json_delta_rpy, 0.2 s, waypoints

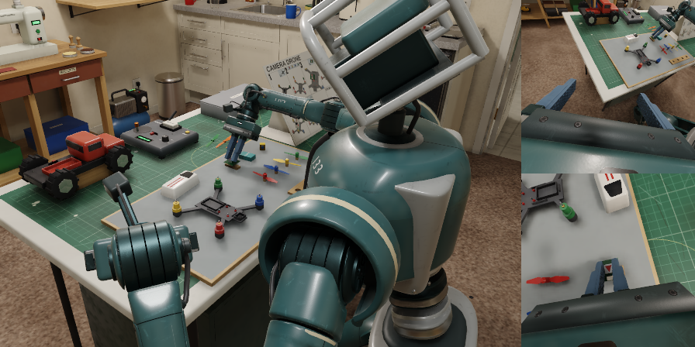R 560 -405 52, 10 58 -81, 99 -17 0, 15. L 303 282 268, 59 -56 -58, -69 -72 -1, 110. Base. Camera -73 654 674, 39 -78 -48, -89 -45 1

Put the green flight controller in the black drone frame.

{"right": {"position": {"x": -7.8, "y": 15.5, "z": 16.0}, "rotation": {"roll": 0.0, "pitch": 0.0, "yaw": -4.5}, "grip": 0.00}, "left": {"position": {"x": -0.1, "y": 0.0, "z": 0.1}}, "base": {"forward": -0.2, "left": 0.0, "turn_left": 0.0}}
